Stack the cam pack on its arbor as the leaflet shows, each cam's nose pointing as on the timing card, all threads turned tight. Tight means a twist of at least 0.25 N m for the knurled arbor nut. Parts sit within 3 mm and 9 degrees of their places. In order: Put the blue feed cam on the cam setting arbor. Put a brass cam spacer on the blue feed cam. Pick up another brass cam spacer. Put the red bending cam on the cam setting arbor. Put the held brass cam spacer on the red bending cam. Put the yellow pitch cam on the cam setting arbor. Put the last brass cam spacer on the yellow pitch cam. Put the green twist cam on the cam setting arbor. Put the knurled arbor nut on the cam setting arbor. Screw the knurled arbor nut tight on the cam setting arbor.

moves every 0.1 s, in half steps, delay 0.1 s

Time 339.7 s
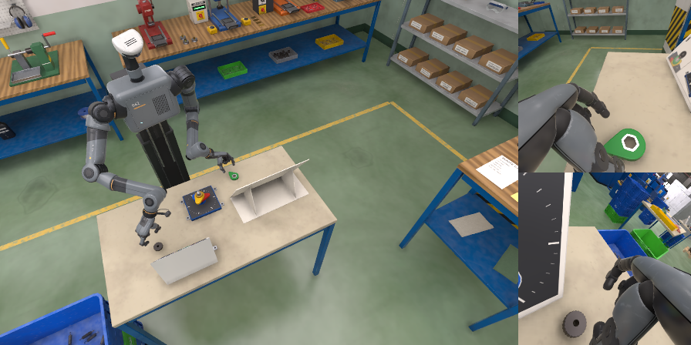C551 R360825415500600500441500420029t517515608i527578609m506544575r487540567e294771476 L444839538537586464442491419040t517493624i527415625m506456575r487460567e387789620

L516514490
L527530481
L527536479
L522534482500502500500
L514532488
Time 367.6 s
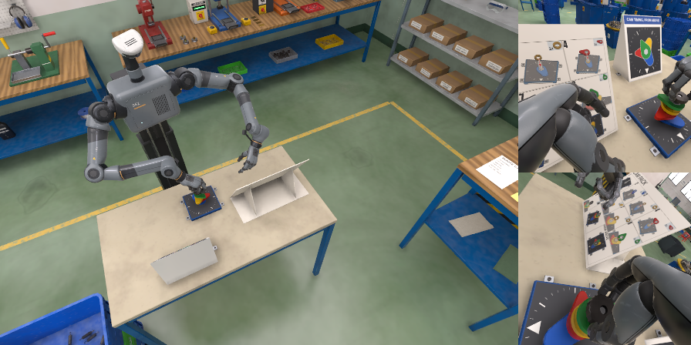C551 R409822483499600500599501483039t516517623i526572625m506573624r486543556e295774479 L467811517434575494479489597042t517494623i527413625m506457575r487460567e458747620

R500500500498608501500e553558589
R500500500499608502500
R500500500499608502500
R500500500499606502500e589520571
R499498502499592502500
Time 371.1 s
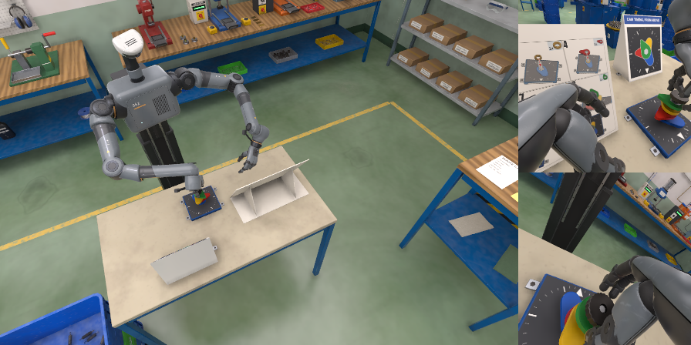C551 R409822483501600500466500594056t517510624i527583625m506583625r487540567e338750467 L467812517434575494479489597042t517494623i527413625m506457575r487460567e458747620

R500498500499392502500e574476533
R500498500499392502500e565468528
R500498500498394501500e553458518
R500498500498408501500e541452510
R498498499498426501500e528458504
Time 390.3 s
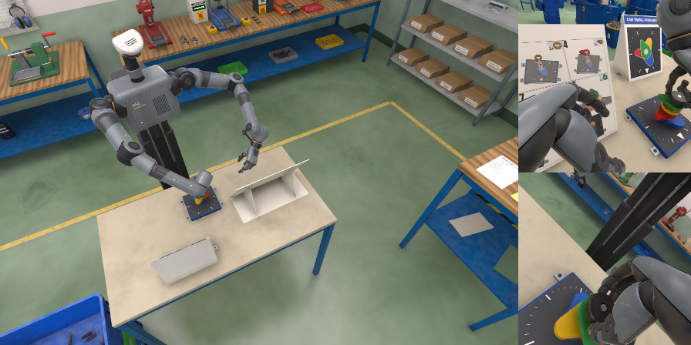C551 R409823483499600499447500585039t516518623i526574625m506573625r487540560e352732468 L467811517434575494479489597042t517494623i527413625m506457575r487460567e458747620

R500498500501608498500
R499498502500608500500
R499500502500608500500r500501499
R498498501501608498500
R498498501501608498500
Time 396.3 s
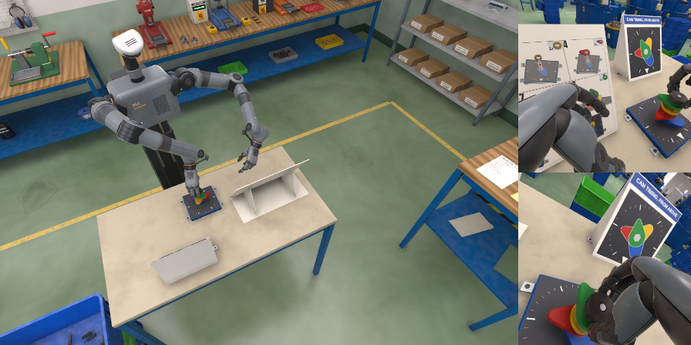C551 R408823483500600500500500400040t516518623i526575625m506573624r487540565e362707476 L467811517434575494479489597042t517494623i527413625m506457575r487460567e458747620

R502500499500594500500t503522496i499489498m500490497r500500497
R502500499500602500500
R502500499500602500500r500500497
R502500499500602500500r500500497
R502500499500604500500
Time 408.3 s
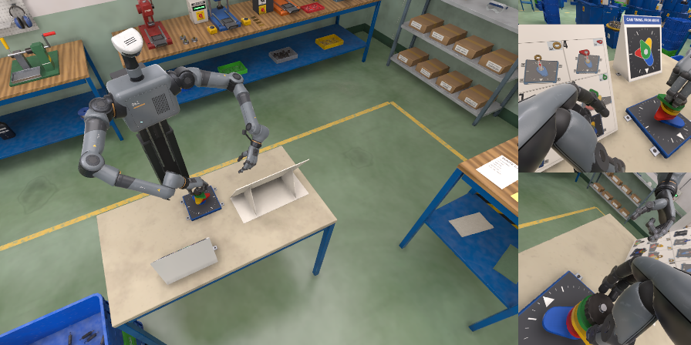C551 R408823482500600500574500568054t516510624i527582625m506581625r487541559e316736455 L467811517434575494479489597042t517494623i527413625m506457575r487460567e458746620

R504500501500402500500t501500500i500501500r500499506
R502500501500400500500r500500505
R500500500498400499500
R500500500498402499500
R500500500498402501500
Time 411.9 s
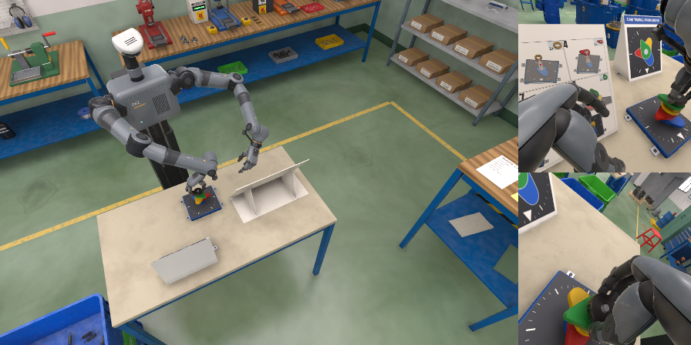C551 R409824482500600500401500484038t516519623i526573624m506574624r487540562e362730477 L467811517434575494479489597042t517494623i527413625m506457575r487460567e458746620

R502498501500608500500r500500497
R502498501500608500500
R502498501501608498500
R504498501501606498500t505533490r500501498
R504498501500592500500
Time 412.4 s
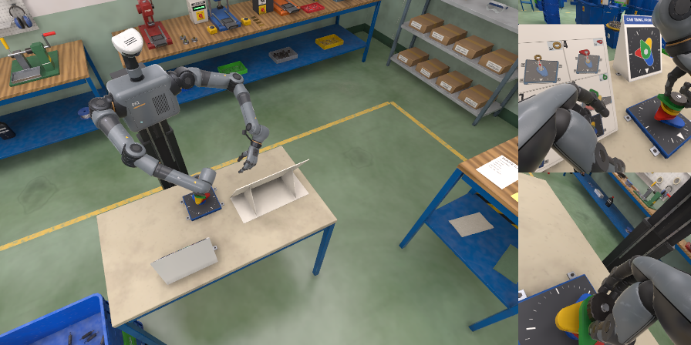C551 R408824482500600500427500569038t516519623i526574625m506574625r487540559e355738473 L467811517434575494479489597042t517494623i527413625m506457575r487460567e458746620

R504498499500576500500
R504498499501558498500r500501499
R506498500499544498500
R506498500499546498500
R506498500501554498500
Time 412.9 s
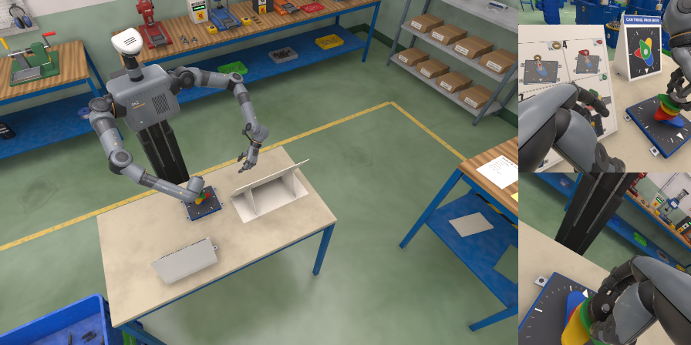C551 R408824482499600500478500598038t514519623i526574625m506574625r487542557e341741465 L467811517434575494479489597042t517494623i527413625m506457575r487460567e458746620

R506498500501558498500t509533490r500501499
R508498500498558499500
R509496498498552499500
R504498499501542498500t512534490i498480495
R501498498501528498500
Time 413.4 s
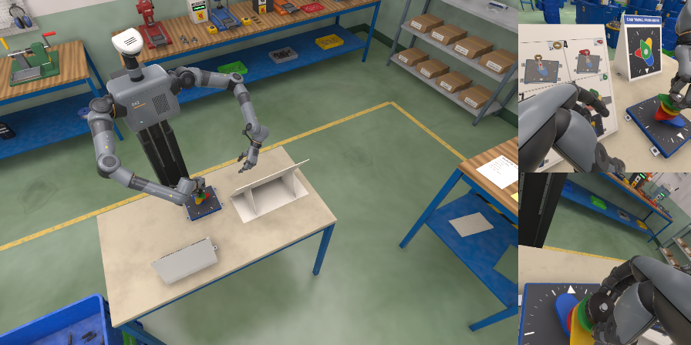C551 R409824483499600500526500597037t512519623i526574625m506572624r486543556e329741460 L467812517434575494479489597042t517494623i527413625m506457575r487460567e458746620

Rm500486495
R498498499t514535490i498479495
hold
hold
R498498499498508499500t515535489
R498498499498518499500
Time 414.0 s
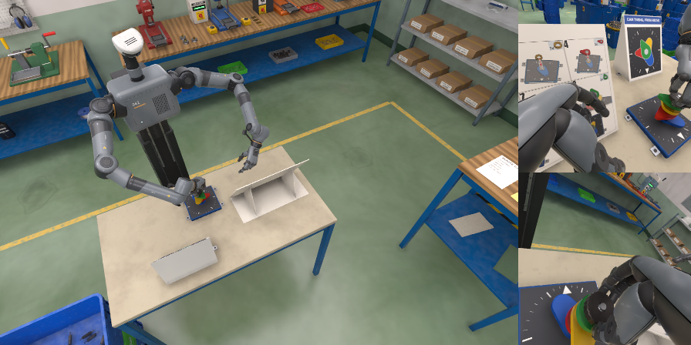C551 R409824482499600500533500594037t512519623i526574625m506571624r486543556e326741459 L467812517434575494479489597042t517494623i527413625m506457575r487460567e458746620

R496498501498526499500
R491498503500528500500
R490498505500526500500t514534489i498478494
R488498505500522500500
R488498507500514500500t515533489i498477494m500492497
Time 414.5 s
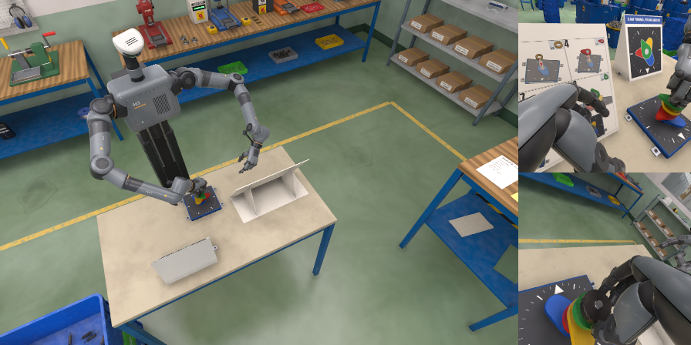C551 R411824482500600500552500586033t513521623i526574625m506566623r486543556e322740457 L467812516433574494479489597042t517494623i527413625m506457575r487460567e458746620

hold
R487498509501504502500t517533488
hold
R487498509t515529491i498480495m500494498
R487496509499500502500t507512498i499491498m500497499
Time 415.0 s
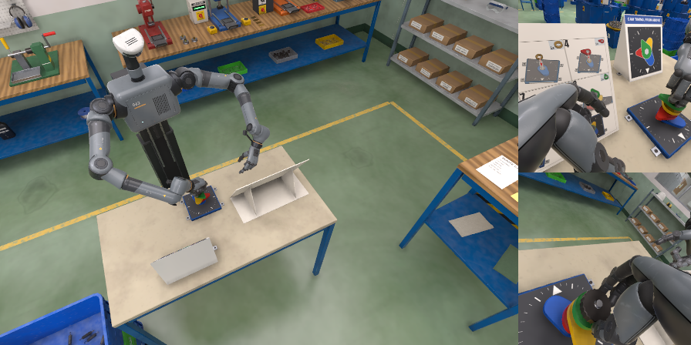C551 R411824481500600500555500584032t513521623i526575625m506566623r486543556e321740457 L467812516433574494479489597042t517494623i527413625m506457575r487460567e458746620

R487496509499498502500t500499500i500499500m500501500
R487496509499498502500t500498500i500501500m500501500
Rt501498500i500501500m500501500
Rt501499500i500502500m500501500
Rt501496500i500504500m500503500r500500501
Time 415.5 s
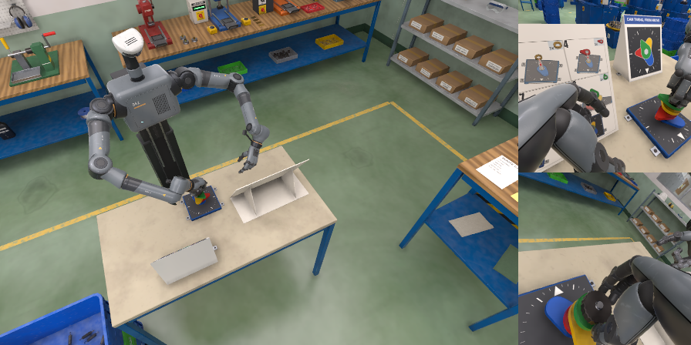C551 R410823482500600500554500584039t512518623i526577625m506570624r486543556e321740457 L467812516434575494479489597042t517494623i527413625m506457575r487460567e458746620

R492484506500500500500t503491500i501509499m500511500r500499505e493482494
R493462504500504500500t504486500i501513500m500518500
R494446500500506500500t503485500i501515499m500524499r500499505
R490442499501508502500t502488500i501512500m500516500r500499505 L499500502
R480442492503516505500i501505499m500507500r500499505
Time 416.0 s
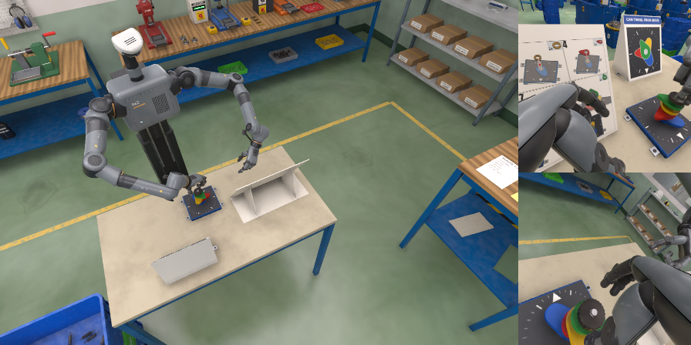C551 R408813482499600500558500581077t516501623i528595625m506595624r487542563e317732455 L467811517434575494479489597042t517494623i527413625m506457575r487460567e458746620

R469448486504526507500i500500501r500499504
R463458485507530511500i500498500r500499502
R460464486509532511500 L498498499
R464470489509534511500
R467476492509534511500
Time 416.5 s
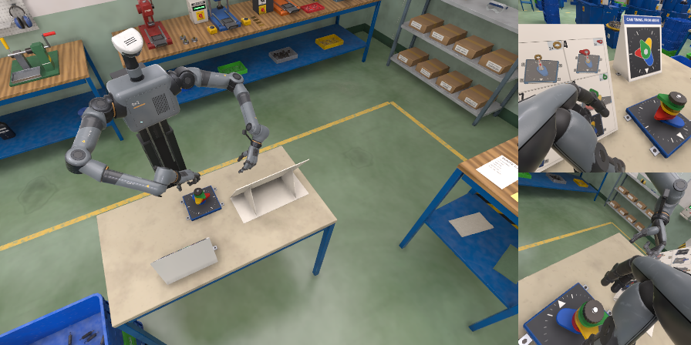C551 R399802479492600507577502564080t516498623i528595625m506595624r487540566e307724453 L467811517434575494479489597042t517494623i527413625m506457575r487460567e458746620

R466482494509534511500
R464484495510534509500
R461484499510532509500
R456482499510532509500
R456482499508534507500
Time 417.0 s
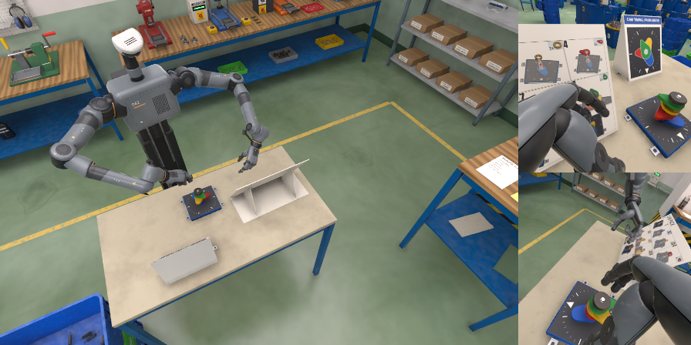C551 R388797478487597520594505534080t516498623i528595625m506595624r487540566e292715454 L467811517434575494479489597042t517494623i527413625m506457575r487460567e458746620

R460482501509534505500
R464484502509534505500
R468488501510534503500
R475488501508534502500
R479490502506532502500
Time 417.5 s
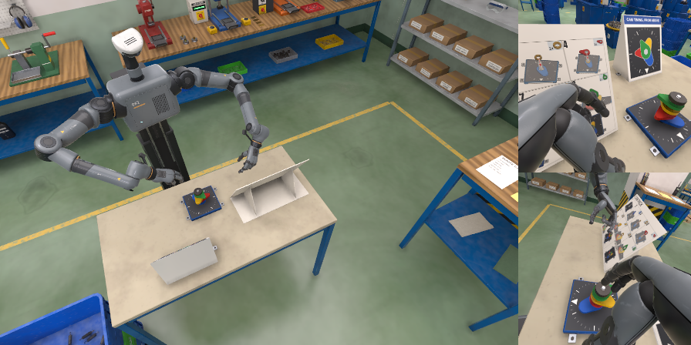C551 R379793479492595530600507506080t516498623i528595625m506595624r487540566e281709458 L467811517434575494479489597042t517494623i527413625m506457575r487460567e458746620

R487492502504524499500
R491496502504518499500
R496498501504510501500
R498498499
R499500502500500500500
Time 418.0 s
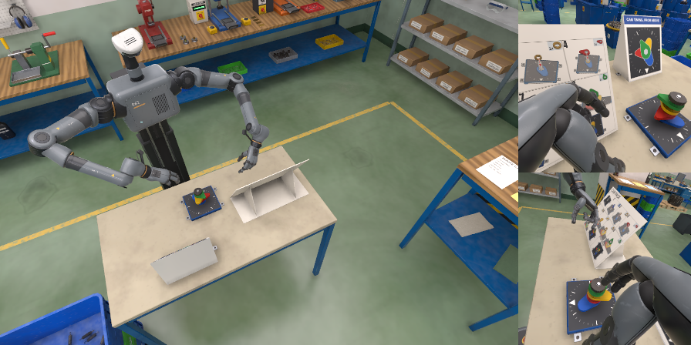C551 R377791479497594534599507488080t516498623i528595625m506595624r487540566e275706461 L467811517434575494479489597042t517494623i527413625m506457575r487460567e458746620

hold
hold
hold
hold
hold
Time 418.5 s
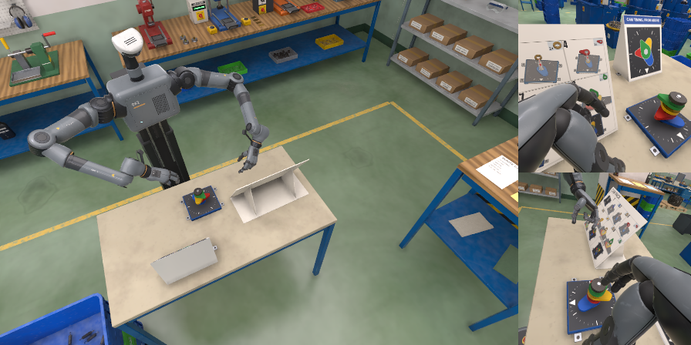C551 R377791479498594534599507488080t516498623i528595625m506595624r487540566e275706461 L467811517434575494479489597042t517494623i527413625m506457575r487460567e458746620

hold
hold
hold
hold
hold
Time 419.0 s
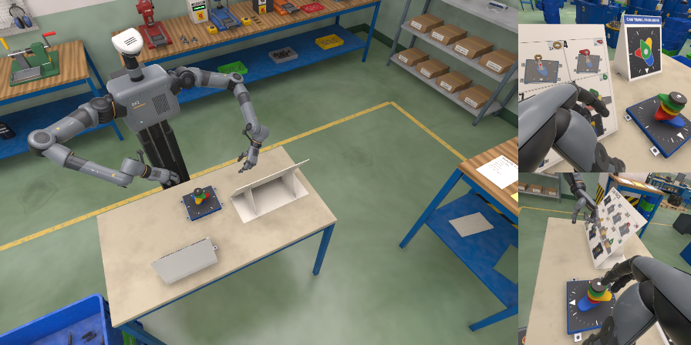C551 R377791479498594534599507488080t516498623i528595625m506595624r487540566e275706461 L467811517434575494479489597042t517494623i527413625m506457575r487460567e458746620

done
